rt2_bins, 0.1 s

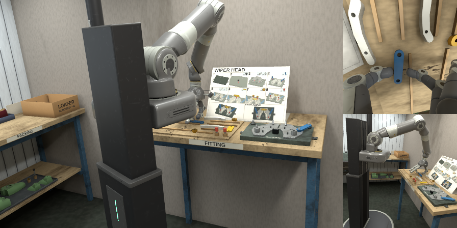R 515 328 26, -12 -3 -99, -96 -26 12, 30, tips 0 -28 158, 30 125 157, 0 26 160, -30 125 157. Base. Camera -561 -864 523, 59 76 -27, 77 -63 -9

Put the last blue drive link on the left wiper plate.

0 128 128 126 128 128 128 203 128 128 128 128 128 128 128 128 128 128 128 128 128 128 128
